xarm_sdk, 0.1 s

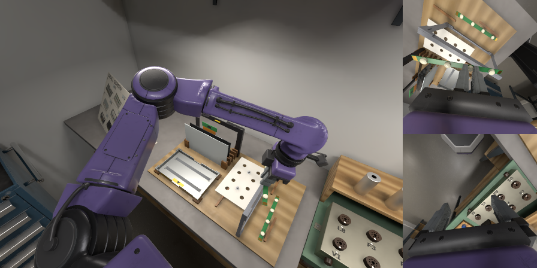R 400 -281 241, 0 0 -100, 57 82 0, 94. L 480 125 227, -1 19 -98, -90 -43 -8, 12. Base. Camera 112 55 700, 55 50 -67, 67 -74 0
right.set_servo_cartesian([399.9, -280.9, 241.2, -179.8, -0.1, 145.0])
right.set_gripper_position(850)
left.set_servo_cartesian([480.3, 124.6, 226.8, -175.5, 10.1, -63.6])
left.set_gripper_position(108)
base.move(0.0, 0.0, 0.0)

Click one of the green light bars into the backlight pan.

right.set_servo_cartesian([400.2, -280.1, 241.4, -179.7, 0.0, 145.0])
left.set_servo_cartesian([460.0, 196.9, 222.5, -179.0, 9.7, -48.7])
left.set_gripper_position(0)
